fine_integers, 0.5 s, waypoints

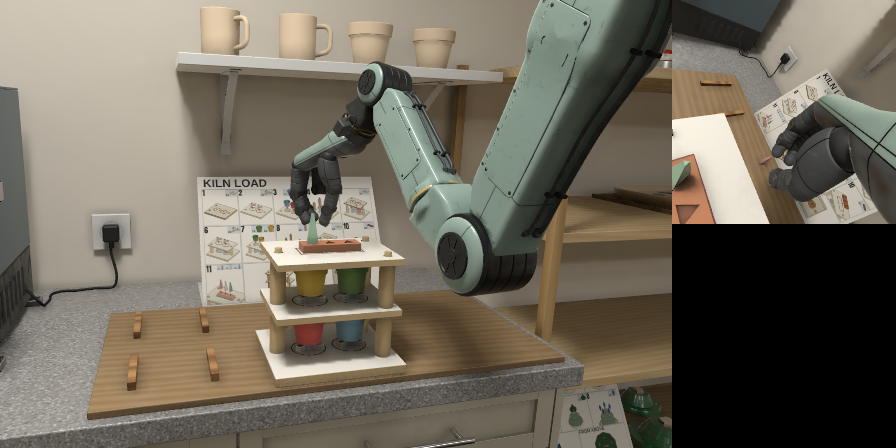R 617 -162 236, 3 -6 -100, 100 8 3, 15, tips 20 39 148, 31 73 150, 8 73 150, -14 48 80. Base. Camera -67 548 426, 65 -73 -20, -74 -67 4
61727,-16156,23589,20841,22602,-374,1470,1983,3923,14824,3074,7309,15036,775,7298,14990,-1368,4848,7953,0,0,0

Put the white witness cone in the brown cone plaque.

68909,-24689,14466,13322,27922,959,1427,2004,3894,14830,3070,7303,15037,775,7262,14946,-1319,4833,7965,-2,0,-6
